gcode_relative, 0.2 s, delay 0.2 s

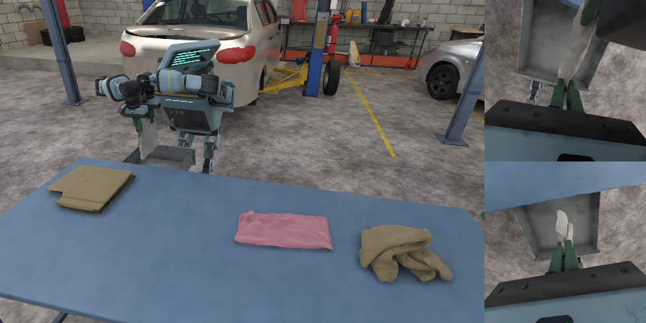R 550 -61 980, -9 0 -100, 5 -100 -1, 4. L 442 -55 981, 8 1 -100, 5 -100 0, 8. Base. Camera 1744 679 1588, -84 -16 -51, -20 98 2

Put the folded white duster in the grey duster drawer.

T1 G91 G1 X-3.9 Y-18.2 Z-26.5 A-0.1 B0.4 C0.0 S0.0
T2 G91 G1 X-4.3 Y-17.9 Z-25.5 A0.0 B0.0 C0.0 S6.2
